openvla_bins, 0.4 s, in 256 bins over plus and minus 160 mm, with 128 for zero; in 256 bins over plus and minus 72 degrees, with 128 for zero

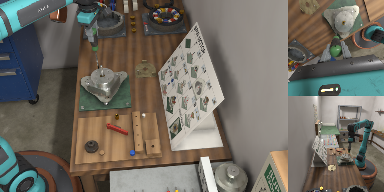R -198 -235 1267, 2 68 73, -29 70 -65, 31. Camera 1801, -1 -69 -73

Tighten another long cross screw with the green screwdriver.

130 129 131 130 174 177 50
